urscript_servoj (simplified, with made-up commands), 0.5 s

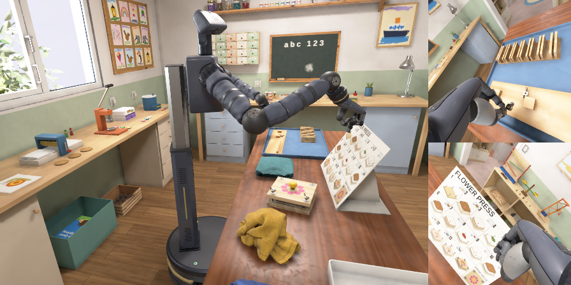R joints 37 59 -16 94 57 -78 12, 577 -445 295, 0 -1 -100, 100 0 0, 0, tips 21 44 80, 17 48 125, 6 43 74, -10 40 66, -22 39 60. L joints 62 66 -95 105 28 -57 90, 516 366 91, 0 0 -100, -91 -41 0, 0, tips 15 -40 124, 17 -53 126, 7 -45 63, -10 -43 56, -22 -41 51. Torso joints 795. Base. Camera -16 -1413 629, 6 94 -34, 100 -8 -5
right: servoj([0.6446, 1.0309, -0.2876, 1.6395, 0.9941, -1.3622, 0.2076])
right: rq_move(255)
right: set_thumb([0.021, 0.044, 0.080])
right: set_index([0.017, 0.048, 0.125])
right: set_middle([0.006, 0.043, 0.074])
right: set_ring([-0.010, 0.040, 0.066])
right: set_little([-0.022, 0.039, 0.060])
left: servoj([1.0895, 1.1491, -1.6581, 1.8376, 0.4888, -1.0007, 1.5657])
left: rq_move(255)
left: set_thumb([0.015, -0.040, 0.124])
left: set_index([0.017, -0.053, 0.126])
left: set_middle([0.007, -0.045, 0.063])
left: set_ring([-0.010, -0.043, 0.056])
left: set_little([-0.022, -0.041, 0.051])
set_torso([0.795])
set_base([0.000, 0.000, 0.0000])

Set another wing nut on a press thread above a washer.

right: set_middle([0.006, 0.044, 0.074])
right: set_ring([-0.010, 0.040, 0.067])
left: servoj([1.1194, 1.1748, -1.6379, 1.8795, 0.5304, -1.0347, 1.5308])
left: rq_move(254)
left: set_thumb([0.017, -0.051, 0.121])
left: set_index([0.019, -0.041, 0.121])
left: set_little([-0.021, -0.041, 0.051])
